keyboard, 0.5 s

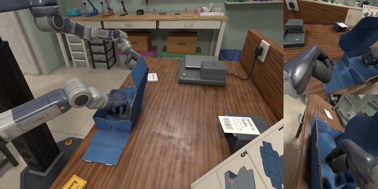R -113 433 522, 11 99 11, 65 -16 74, 0, tips 12 42 119, 23 45 124, 2 48 123, -13 51 122, -27 53 109. L -56 349 743, -16 71 -68, -97 1 24, 0, tips 22 -45 81, 17 -49 125, 6 -43 75, -10 -40 67, -22 -39 61. Base. Camera 448, -2 54 84, 100 4 0

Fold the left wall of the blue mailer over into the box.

L> a1 r1 w7 i4 e10 l14 index 0 2 0 little 0 0 -1
